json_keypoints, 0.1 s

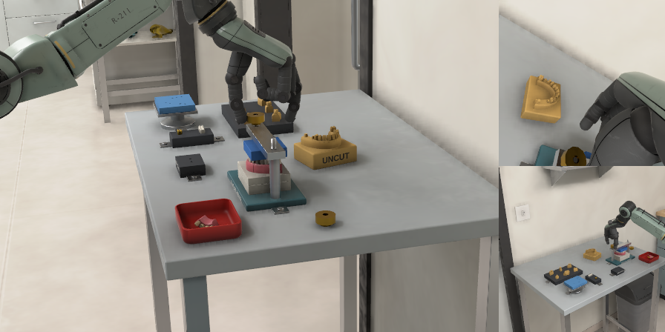R 775 79 113, -1 0 -100, 92 -38 -1, 39, tips 19 16 149, 20 96 150, 8 52 89, -13 49 79. Camera 296 -1141 495, 32 88 -34, 93 -36 -4
{"arm": {"points": [775.9, 78.4, 232.9, 747.8, 89.8, 113.1, 802.2, 67.5, 112.7], "thumb": [19.0, 16.0, 148.9], "index": [19.7, 95.6, 150.3], "middle": [7.8, 52.3, 89.3], "ring": [-13.3, 48.6, 79.4]}}

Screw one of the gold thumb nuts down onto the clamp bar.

{"arm": {"points": [794.0, 83.3, 232.8, 769.8, 93.5, 113.0, 816.8, 74.4, 112.6], "thumb": [19.2, 16.8, 148.9], "index": [19.7, 95.8, 150.3], "middle": [7.8, 52.8, 89.0], "ring": [-13.3, 48.9, 79.1]}}
